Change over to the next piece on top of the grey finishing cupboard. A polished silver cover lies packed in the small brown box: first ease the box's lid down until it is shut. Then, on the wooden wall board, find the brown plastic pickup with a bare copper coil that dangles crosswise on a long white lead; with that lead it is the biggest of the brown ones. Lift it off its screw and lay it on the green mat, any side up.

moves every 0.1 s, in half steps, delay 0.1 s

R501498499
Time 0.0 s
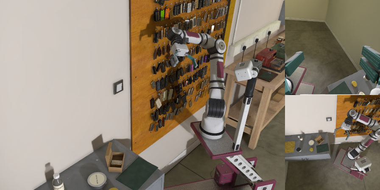C532 R559669607524539411411473464120e619678692

R496502496
R487508493
R470522488503506500500
R449536482506514500500
R431550477507522498500
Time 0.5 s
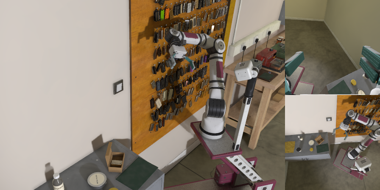C532 R554673605521540411409473467120e618677691

R422560478507528496500e494484480
R419566481507534496500e498484479
R420568485507536496500e504484476
R422570487507538496500e502482472
R423572491507538496500
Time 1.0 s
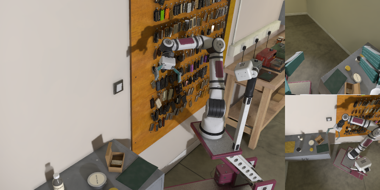C532 R535689600501545411403479488120e616672685

R425574492507538496500
R429574494505538494500
R433576495505538494500
R436576495505538494500e482484472
R439576495505536494500
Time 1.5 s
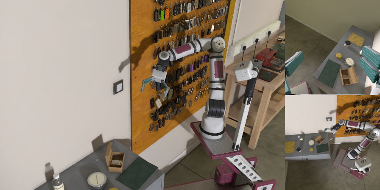C532 R513711598472551419404485524120e613667676

R442578497504536493500
R443580499503538494500
R445584497503540494500
R449584499504538493500
R452584499504538493500
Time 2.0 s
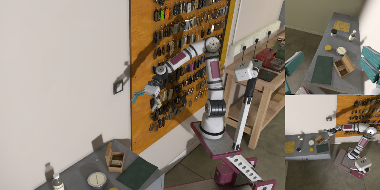C532 R498734597450555433416490554120e603665671

R458582498503538494500
R460584498501538493500
R463582498500536492500
R467582497501536493500e413544514
R469586495501538493500
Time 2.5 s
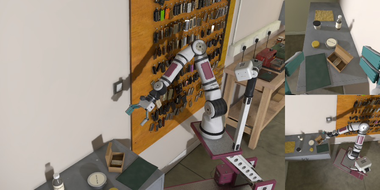C532 R486757597435560453438495578120e584671674

R471588492498538493500
R476588494498538493500
R476588494498536493500e402568485
R477584492498532493500
R480580492498526493500
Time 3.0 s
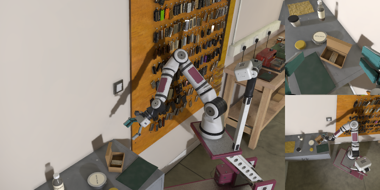C532 R480779596428564473464498593120e557689675

R486564495500518494500
R491540495
R496518496501504499500
R499506499
hold
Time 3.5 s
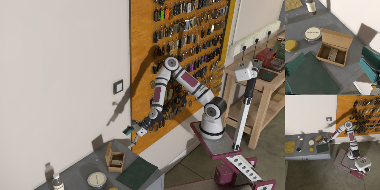C532 R476794594427567484478500598120e544701671

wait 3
R501496501
R501494501
hold
R501496499
hold
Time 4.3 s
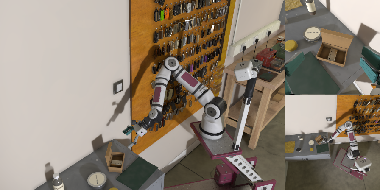C532 R476794594428567484478500598120e544701671

hold
R490498499500500500491
R474500498500500500460
R452504493499500501460e484512488
R430506489499500501460
R422506490500500500466
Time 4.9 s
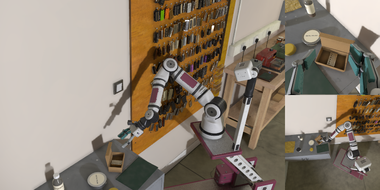C532 R468795593427567484478500598073e542703669

R422504490500500500460
R419506490500500500466
R419508490500500500469e472526468
R432514494e475526471
R446520496e478530479
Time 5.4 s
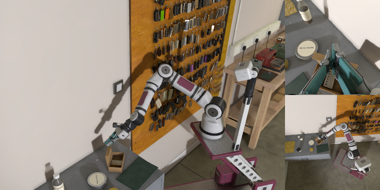C532 R446798590428567484478500598000e534710662

R467528500e481534491
R483530501e486532498
R494524500e490524502
R500512500
hold
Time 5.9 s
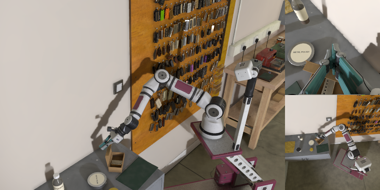C532 R439805590428567484478500598000e529717659

R501498501
hold
hold
R508496500
R516498498
R527498498
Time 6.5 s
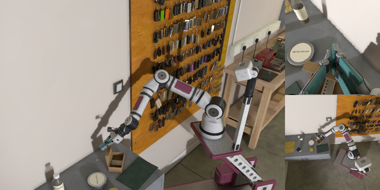C532 R439806590428567484478500598000e529718659

R538500497
R544502497
R544506497
R544508497e505498510
R542510496e503500508
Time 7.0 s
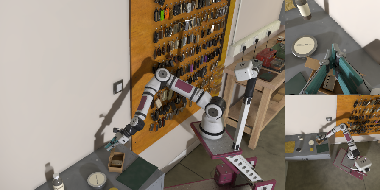C532 R449807590427567484478500598000e531718663

R539516496e500508508
R538522497e498516511
R534526499e496520510
R530530501e493524507
R525532499e492528506
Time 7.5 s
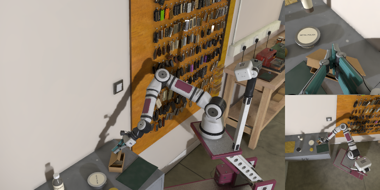C532 R460812589427567484478500598000e531721665

R521536498e492532503
R516532498e492530500
R510528498e492528500
R504524498e493522502
R503518500e494518500
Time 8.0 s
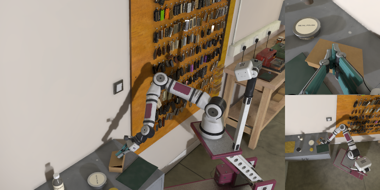C532 R464821589427567484478500598000e528728666

R501512501e497514500
R501510501e497512500
R500506500e497508500
R500506500e499506499
hold
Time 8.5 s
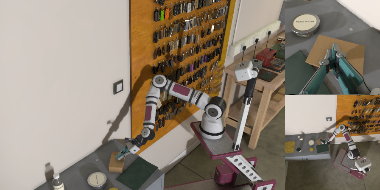C532 R465825589427567484478500598000e528732666

hold
hold
R504494501
R507478504
R513446512500504500500
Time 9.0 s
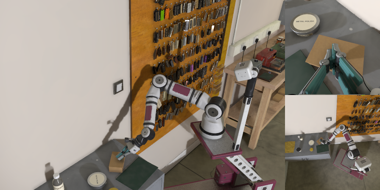C532 R465824589428567484478500598000e528731666

R519418523500510503500e526430511
R526406533500514503500e536416509
R530404542501518501500
R531400551501522501500
R531408557501522501500
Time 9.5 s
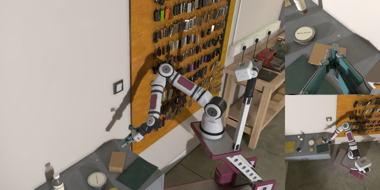C532 R471802597425566493490499600000e536713670

R534412563501522501500e565414509
R535412568504522501500e574412509
R535418568503520500500
R536420573501520501510
R535428574501520501507
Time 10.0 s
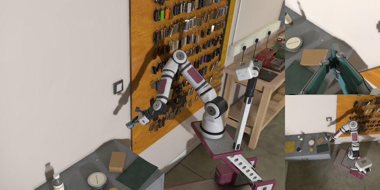C532 R481779615424565509510498599000e555690674

R536430575501518501512e599434503
R539430578503518500500
R541432579504518501514
R543432582503516503500
R543436582501516501516e612464501
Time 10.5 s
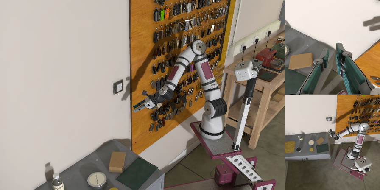C532 R491760636426563523526496596024e583673675

R546438582501516501500e608478508
R548440583503516500510e604492518
R551442586503516500500e600508528
R552444585503516503511e597520537
R553446583503514503500e593526538
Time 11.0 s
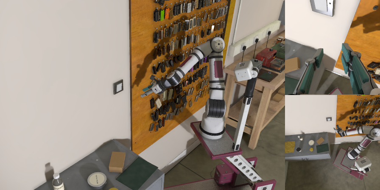C532 R505744659430563534540495591046e613668679

R556448583501514501509e592532537
R559450583503514500500e590536533
R558454579504512501510e584538524
R560454579503512503500e585540520
R563454582501512501510e585542514
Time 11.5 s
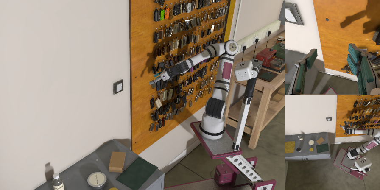C532 R521731681433561543550494586072e638677688

R566456582503512500500e581544508
R567458580503512500511e577544503
R569460579504512501500e574544498
R569462579504512501511e566542494
R567464580501512501500e562542493
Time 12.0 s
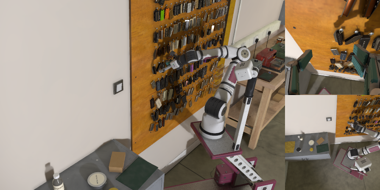C532 R540720703438559551559493580095e661690690

R569466584501512501500e556542493
R566472584503510500500e548540493
R561476587503510500500e539536496
R545482584503508500500e526530502
R534488581503506500500e516526507
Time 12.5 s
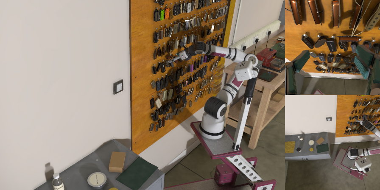C532 R556713724442558557566492575102e675702689

R517496560501504501500e506518508
R507498537e500510508
R500498514
R499498501
hold
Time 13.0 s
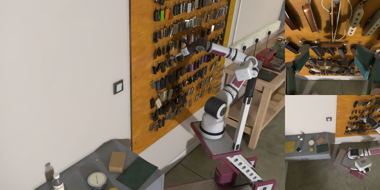C532 R561712738443557559568492573102e677706691

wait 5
R500498497
hold
hold
R494502503
R489506506
R479512513501500499500
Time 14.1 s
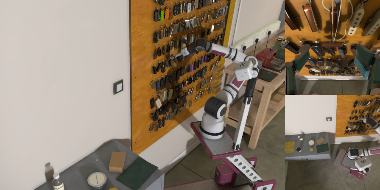C532 R560713738443557559568492573102e677706691

R474518519
R472522521
R475520518
R478516518
R483512515
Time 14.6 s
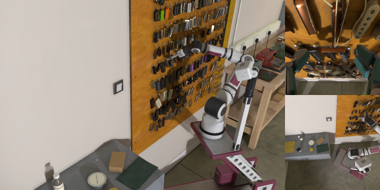C532 R554718743444557560568491573102e672705695

R489508509
R494504503
R499500501
Re499504504
hold
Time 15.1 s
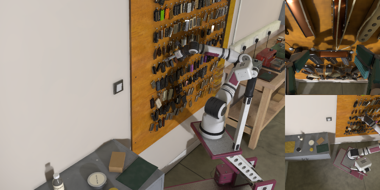C532 R551721746444557560568491573102e670706697

R500496497500502500497
hold
hold
hold
R501498499501498501470
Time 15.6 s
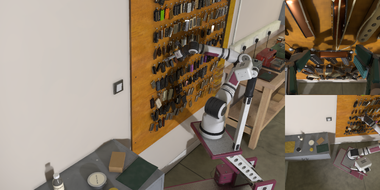C532 R551720746444557560569491572099e669706697

hold
R501498499500500500500
hold
hold
hold
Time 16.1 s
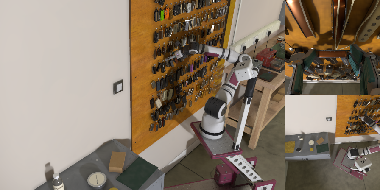C532 R551720746444557560568491573078e670706697

R499494499
R499490499
R501488499
R501490499
R501492496
R503494494
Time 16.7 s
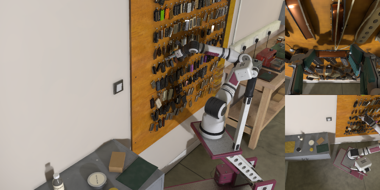C532 R551719746444557560568491573078e669705697

R507496493
R508496491
R511496488
R511496488
R511496488
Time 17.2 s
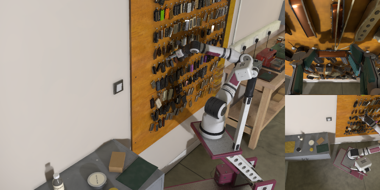C532 R553718744444557560568491573078e671705695

R510496490
R507496493e504506498
Re500504503
hold
hold
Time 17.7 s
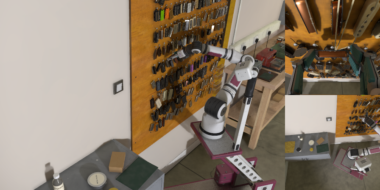C532 R555718742444557560568491573078e673706694

R501498487
R503496473
R500496448500496500500
R491498422499490499500e502492489
R473502406497486497500e493492499
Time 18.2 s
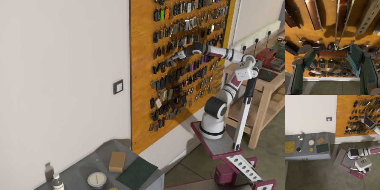C532 R555718739443557560568491573078e674705692

R459506401497480497500e480490509
R448510401497476497500e472488515
R445514404494476497500e464486518
R441518403493474496500e455484521
R442518404496474496500e451480523
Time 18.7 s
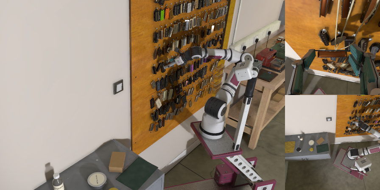C532 R544721711435560547553492584078e669701694

R445520407496476496500e447480521
R445524407494476495500e441478519
R445526407494476495500e437478517
R445526407496476496500e431476515
R449530408496476496500e428476512
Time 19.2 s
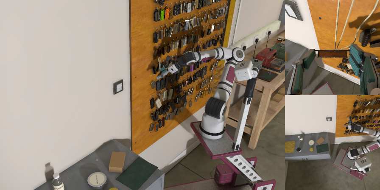C532 R528727686429565529533494594078e653695699

R451532407496476496500e427476508
R452534405498476496500e422476504
R452538405498478496500e418476500
R458540408497478497500e419478495
R461540411496478499500e421480494
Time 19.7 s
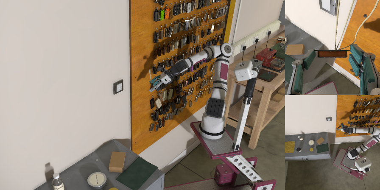C532 R514737660428568512512495599078e632687700

R462544409497476500500e416480490
R463550408499476499500e412484486
R469552410499478499500e409490483
R469554410498478496500e405494482
R475554413498478493500e403500477
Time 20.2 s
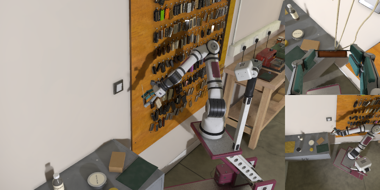C532 R505749638428570497492497600078e608682697

R476560414501478490500e397508475
R481564416501478487500e394514472
R485566420502480486500e397522472
R488570420502480486500e396530468
R489574421504480484500e397536466
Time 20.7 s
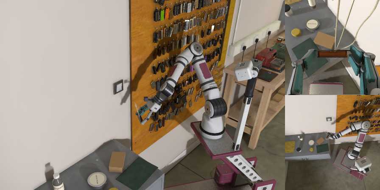C532 R498768613438577482470499596078e580684689

R495574427507480484500e401540462
R497576431507480484500
R499580434507482484500
R504582438508486483500
R507586440509492481500
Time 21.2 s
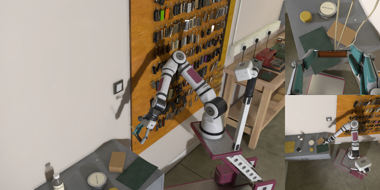C532 R496790592455586476453499588078e553696678

R508590445511498480500
R510594452512500478500
R512594459512500478500
R510590469512500478500
R508586477514500480500
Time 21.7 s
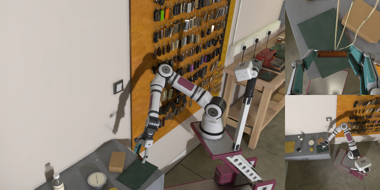C532 R497813579471594483450500587078e532713661

R505560486508500486500
R504534493504500493500
R503512500503500497500
hold
hold
